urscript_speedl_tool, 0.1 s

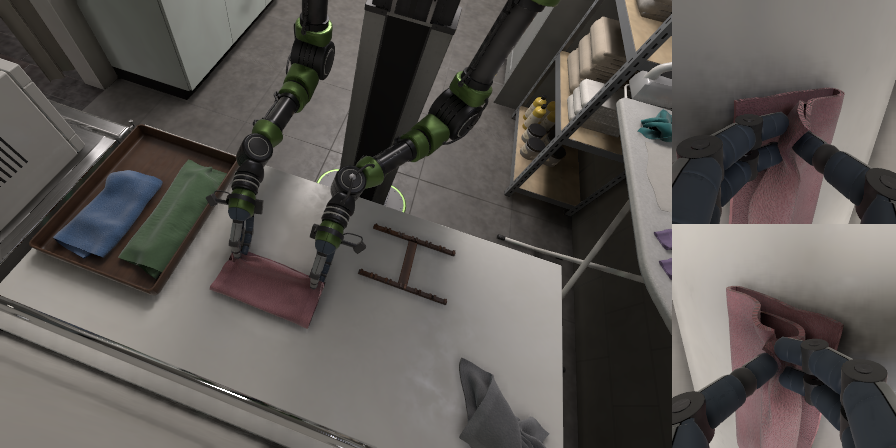R -165 736 325, -9 75 -66, 9 66 74, 0, tips 0 -13 145, 12 2 146, -12 3 146. L 20 738 256, -21 75 -62, -24 -66 -71, 2, tips 0 14 144, 12 -5 147, -12 -6 145. Base. Camera 1628, 8 87 48, 100 -9 0

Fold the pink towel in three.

speedl(in_tool([0.002, 0.014, 0.001, 0.09, -0.01, 0.02]), a=5) # right
rq_move(255) # right
set_thumb([0.000, 0.000, 0.000]) # right
set_index([0.000, 0.000, 0.000]) # right
set_middle([0.000, 0.000, 0.000]) # right
speedl(in_tool([-0.004, -0.012, 0.002, -0.09, -0.01, -0.01]), a=5) # left
rq_move(255) # left
set_thumb([0.000, 0.000, 0.000]) # left
set_index([0.000, 0.000, 0.000]) # left
set_middle([0.000, 0.000, 0.000]) # left
set_base([0.000, 0.000, 0.00])
